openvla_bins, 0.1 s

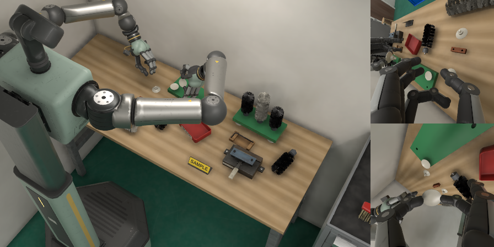R -10 -174 2014, -52 18 83, 18 98 -11, 30, tips 0 -26 130, 23 78 145, 0 22 131, -23 80 144. L -161 -235 2092, 41 89 19, -68 16 71, 33, tips 0 26 145, 23 -31 146, 0 -24 146, -23 22 97. Base. Camera 1696, -3 -58 -81

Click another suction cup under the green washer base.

141 131 136 114 146 122 32 128 128 128 128 128 128 128 128 128 128 128 128 128 130 136 113 100 121 67 128 128 128 128 128 128 128 128 128 128 128 128 128 128 128
